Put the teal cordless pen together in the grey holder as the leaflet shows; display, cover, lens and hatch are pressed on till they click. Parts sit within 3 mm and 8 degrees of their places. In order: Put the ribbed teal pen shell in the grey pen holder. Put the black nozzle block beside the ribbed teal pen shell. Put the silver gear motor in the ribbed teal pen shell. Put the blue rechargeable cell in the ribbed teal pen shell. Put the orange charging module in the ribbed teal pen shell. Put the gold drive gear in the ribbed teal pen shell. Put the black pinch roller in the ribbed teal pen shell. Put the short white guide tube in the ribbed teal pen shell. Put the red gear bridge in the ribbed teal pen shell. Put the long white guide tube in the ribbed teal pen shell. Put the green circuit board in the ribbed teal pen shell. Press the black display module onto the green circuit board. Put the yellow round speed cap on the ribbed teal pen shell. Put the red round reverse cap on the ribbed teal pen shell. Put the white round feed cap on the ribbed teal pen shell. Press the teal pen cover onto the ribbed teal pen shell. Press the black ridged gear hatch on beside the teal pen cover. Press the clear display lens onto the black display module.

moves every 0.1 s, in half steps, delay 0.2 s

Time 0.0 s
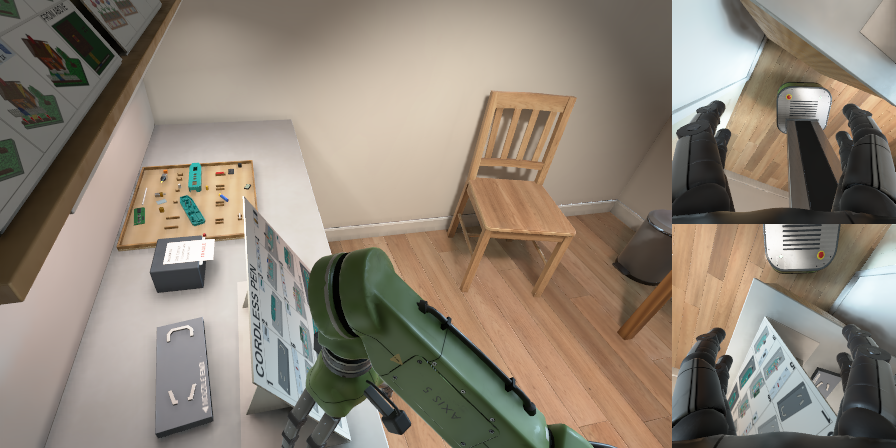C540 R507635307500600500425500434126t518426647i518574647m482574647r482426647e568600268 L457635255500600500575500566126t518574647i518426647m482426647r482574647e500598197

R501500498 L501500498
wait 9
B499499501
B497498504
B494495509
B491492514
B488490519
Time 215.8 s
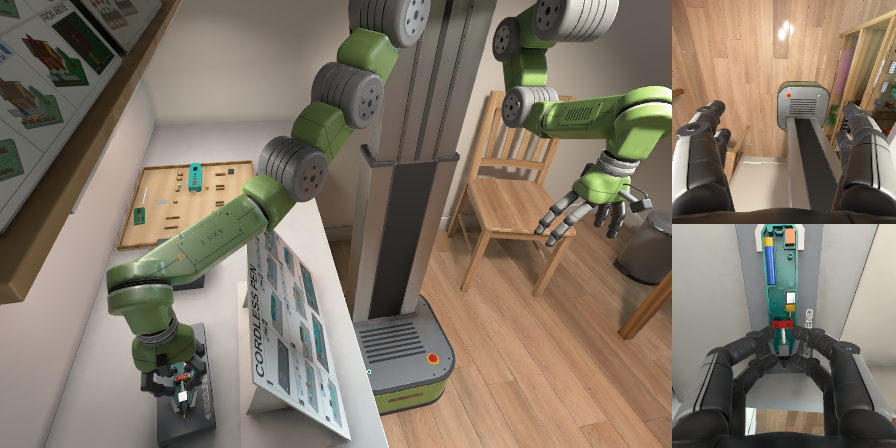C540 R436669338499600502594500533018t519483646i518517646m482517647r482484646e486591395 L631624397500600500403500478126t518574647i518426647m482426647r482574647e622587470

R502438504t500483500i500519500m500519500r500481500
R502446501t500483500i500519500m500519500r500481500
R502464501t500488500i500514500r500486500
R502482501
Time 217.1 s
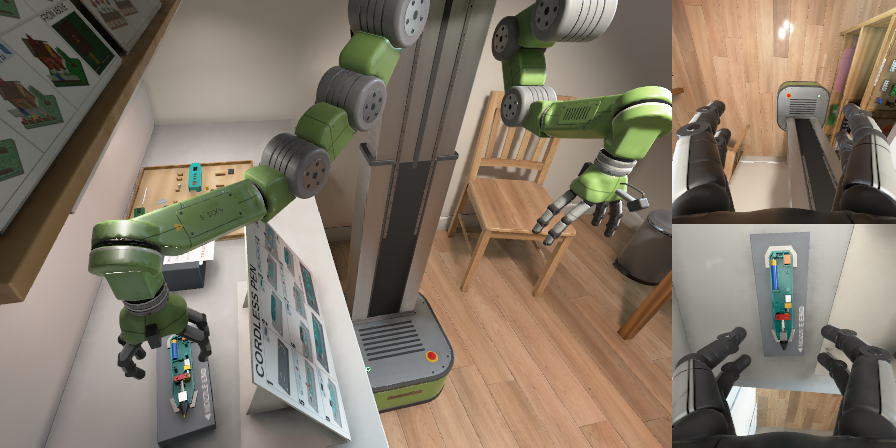C540 R436653341499600503594500533083t519451647i518550647m482549647r482450647e486590400 L630624400500600501403500478126t518574647i518426647m482426647r482574647e621587474

B443500500
B438500499
B434500499
B433500500
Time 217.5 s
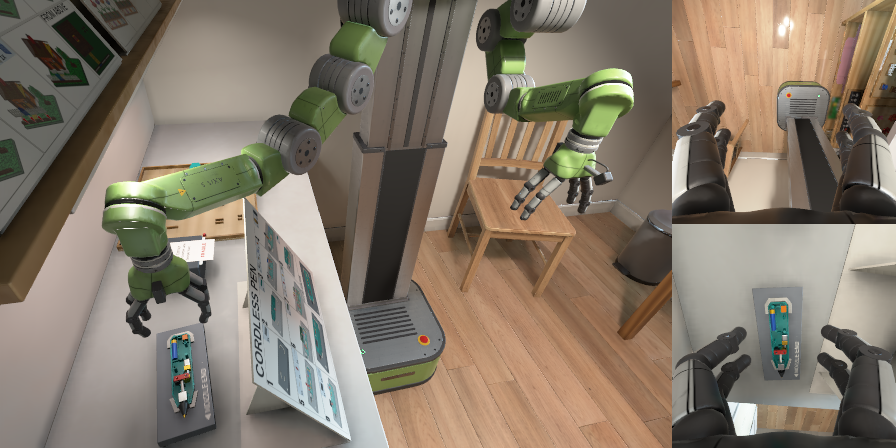C540 R431652362499600502594500533083t519451647i518550647m482549647r482450647e481590420 L625624422500600500402500478126t518574647i518426647m482426647r482574647e616587494

B433500500
B436500500
B440500500
B446500500
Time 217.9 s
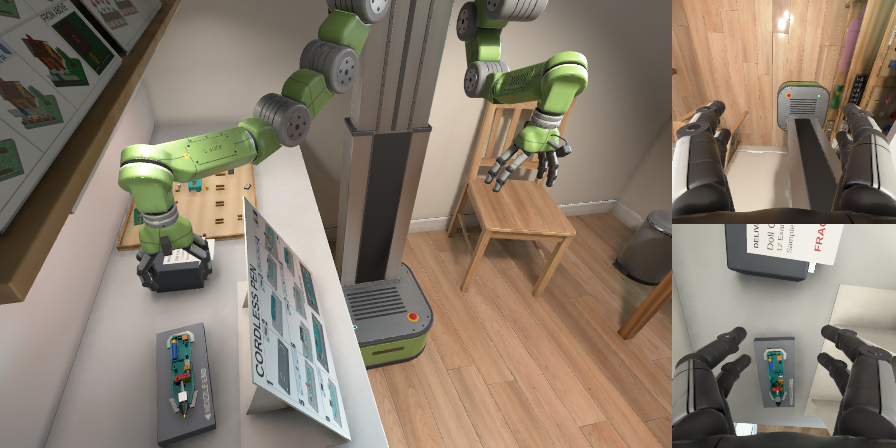C540 R424652390499600502594500533083t519451647i518550647m482549647r482450647e475590447 L619624449500600500402500478126t518574647i518426647m482426647r482574647e610587521

B453500499
R502500497500500500500 B463500500
B473500500
B484500500
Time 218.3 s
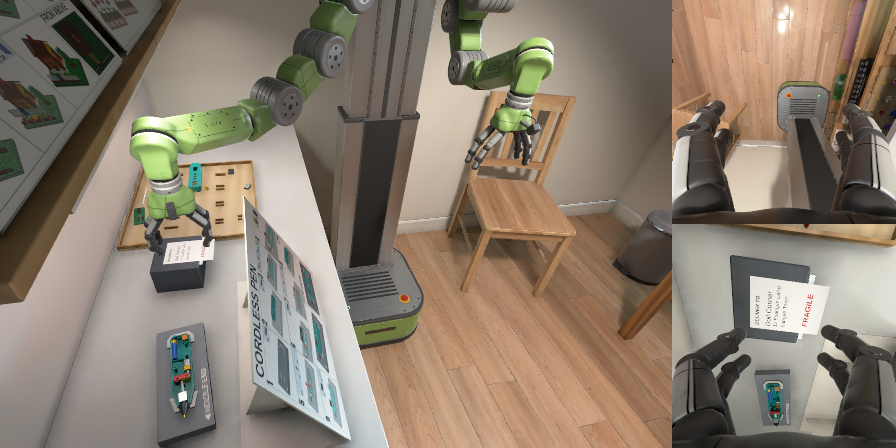C540 R419652411499600502594500533083t519451647i518550647m482549647r482450647e470590470 L614623470500600500402500478126t518574647i518426647m482426647r482574647e605587544

hold
hold
hold
hold
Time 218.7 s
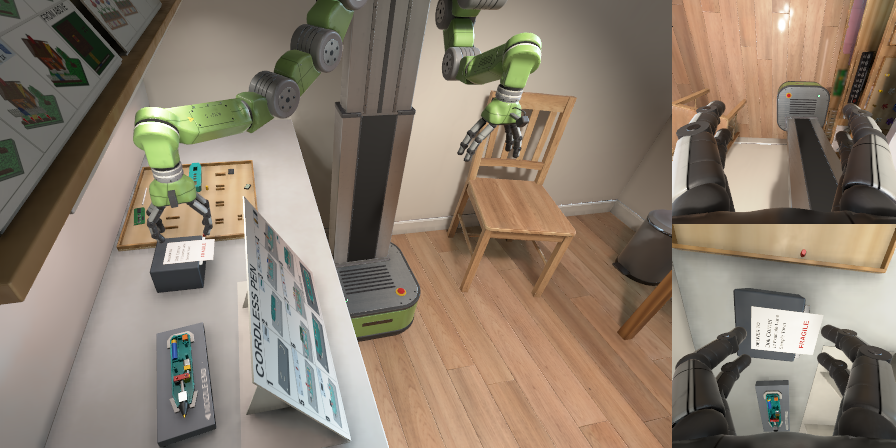C540 R417652421500600502594500533083t519451647i518550647m482549647r482450647e468590478 L612623480500600500402500478126t518574647i518426647m482426647r482574647e603587551

hold
hold
hold
hold
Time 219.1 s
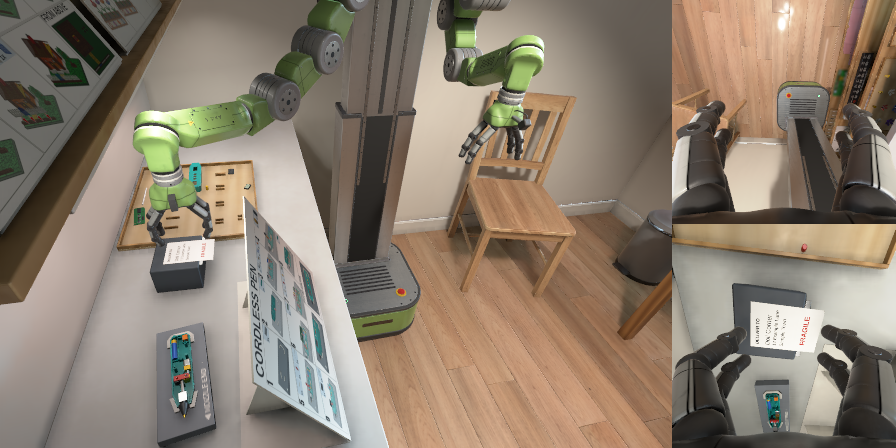C540 R417653419499600502594500533083t519451647i518550647m482549647r482450647e468590477 L612624478500600500402500478126t518574647i518426647m482426647r482574647e603587551

hold
hold
hold
L502500504
